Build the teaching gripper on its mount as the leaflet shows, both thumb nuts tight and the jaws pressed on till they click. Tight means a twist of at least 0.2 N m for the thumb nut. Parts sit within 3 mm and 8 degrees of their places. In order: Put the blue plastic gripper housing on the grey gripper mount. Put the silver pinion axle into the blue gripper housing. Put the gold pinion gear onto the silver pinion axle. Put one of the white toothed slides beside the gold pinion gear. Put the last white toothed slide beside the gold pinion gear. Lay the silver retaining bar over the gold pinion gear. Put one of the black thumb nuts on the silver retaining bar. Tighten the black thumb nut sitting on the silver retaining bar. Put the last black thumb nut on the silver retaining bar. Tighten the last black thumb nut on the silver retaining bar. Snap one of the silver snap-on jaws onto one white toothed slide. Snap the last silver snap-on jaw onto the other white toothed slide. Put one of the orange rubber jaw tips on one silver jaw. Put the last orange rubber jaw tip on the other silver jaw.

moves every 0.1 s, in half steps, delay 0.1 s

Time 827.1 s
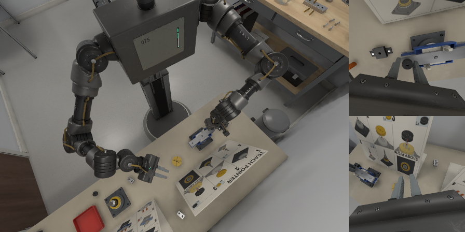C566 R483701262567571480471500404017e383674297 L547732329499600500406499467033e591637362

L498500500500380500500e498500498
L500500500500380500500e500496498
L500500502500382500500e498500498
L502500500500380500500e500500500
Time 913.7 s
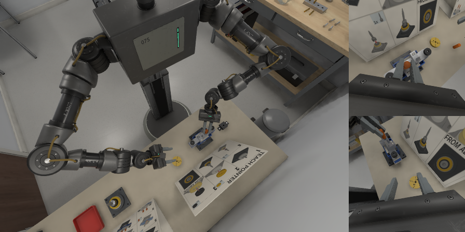C566 R489719288568571520529500404052e392631272 L536722320490576436401499514017e604646382

L500508500
L500506500
hold
hold
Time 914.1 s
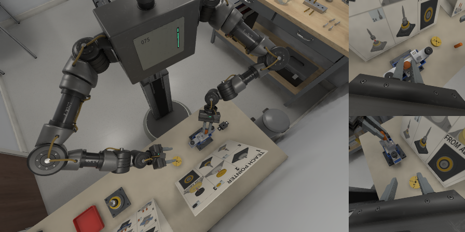C566 R489719288568571520529500404052e392631272 L536724319490576436401499514017e604648383

L500502502500500498521
hold
hold
hold
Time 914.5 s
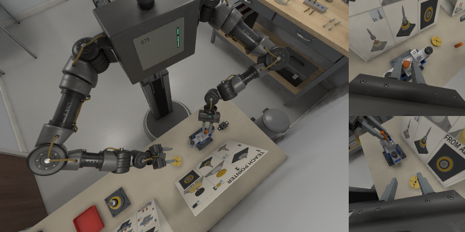C566 R489719288568571520529500404052e392631272 L536724320491576436401500514031e604648383

hold
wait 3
R488508499500506500484 L502484498
R472520500500514502500 L506468498
R450534500498522504500 L513454493
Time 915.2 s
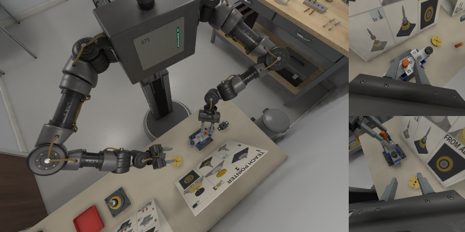C566 R489720288568571519527500404050e392631272 L536723320491576436401500514038e604648383

R434544499498528504500 L527446490498500500500e520444498
R423554496498534504500e433538535 L551446480
R419556496500536506500e433538539 L574454472496500500500
R424554498500534506500 L591462463494500502500
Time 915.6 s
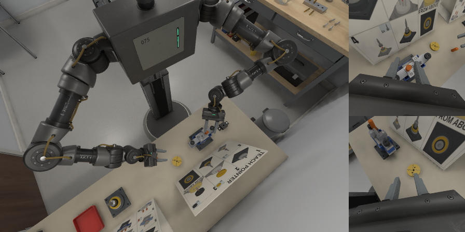C566 R479726288569572509513500401036e382636277 L540714318491576435401500514038e608638383

R436544499498530504500 L597466460494500502500
R452534500498522504500 L599470462494500500500
R466524499500516502500 L591472465494500500500
R482512499 L578478468494500500500
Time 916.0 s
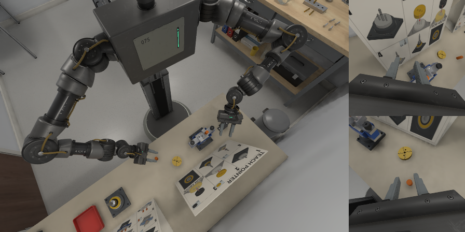C566 R463737288566575492489500401036e372642283 L560706310490573432401500514038e615630393

R492506501 L564480473
L549484480
R500500500 L535490487498500500500
L518494495
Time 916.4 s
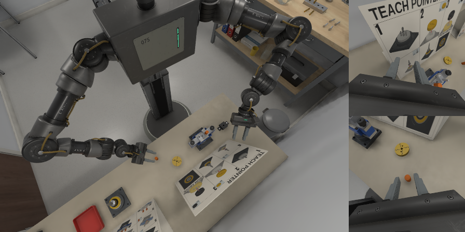C566 R461739288565575490485500401036e371643284 L574702304490571431401500514038e618627398

L506498498
hold
hold
hold
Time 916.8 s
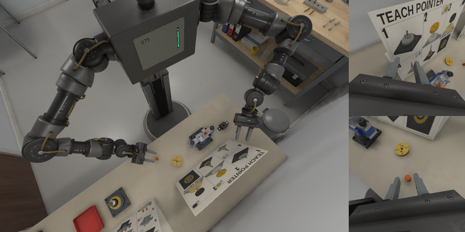C566 R461739288565575490485500401036e371643284 L576702303490571430401500514038e618627399

R508510499
R514520499
R518528499
R516530497
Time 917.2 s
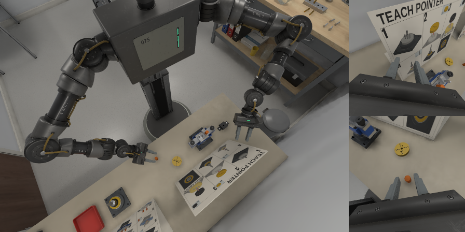C566 R462741287565575490485500401036e372644284 L576702303490571430401500514038e618627399

R510526497
R504520500
hold
hold
